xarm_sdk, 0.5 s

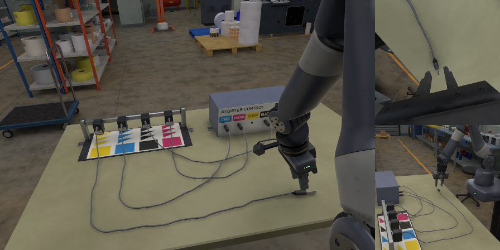R 380 -113 56, -1 -31 -95, 100 -4 0, 32. Base. Camera -51 247 545, 85 -11 -52, -16 -99 -5
arm.set_servo_cartesian([380.4, -113.4, 55.7, 179.9, 18.2, 87.5])
arm.set_gripper_position(251)
base.move(0.0, 0.0, 0.0)

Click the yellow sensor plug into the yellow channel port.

arm.set_servo_cartesian([377.5, -115.0, 47.4, 180.0, 18.3, 82.0])
